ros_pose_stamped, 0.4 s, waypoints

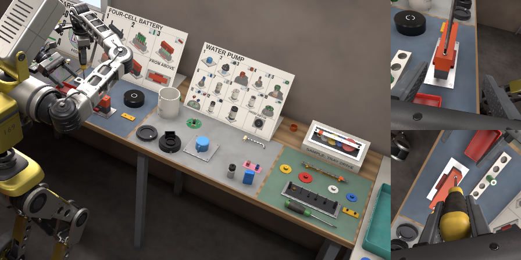R 434 55 239, 0 0 -100, 62 78 0, 29. L 406 121 113, 7 -89 -46, -100 -8 0, 80. Base. Camera -790 -1109 1381, 67 33 -67, 53 -84 11
right_pose: {position: {x: 0.4344, y: 0.0553, z: 0.2387}, orientation: {x: 0.328, y: 0.945, z: -0.001, w: 0.002}}
right_gripper: {position: 0.0292}
left_pose: {position: {x: 0.4062, y: 0.1209, z: 0.1128}, orientation: {x: 0.626, y: -0.579, z: 0.384, w: 0.354}}
left_gripper: {position: 0.0798}
base: {forward: 0.0000, left: 0.0000, turn_left: 0.000}

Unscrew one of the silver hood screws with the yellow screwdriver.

right_pose: {position: {x: 0.4342, y: 0.0558, z: 0.2358}, orientation: {x: -0.133, y: 0.991, z: 0.000, w: -0.001}}
right_gripper: {position: 0.0003}
left_pose: {position: {x: 0.4063, y: 0.1211, z: 0.1127}, orientation: {x: 0.626, y: -0.579, z: 0.384, w: 0.354}}
base: {forward: -0.0001, left: 0.0000, turn_left: 0.000}
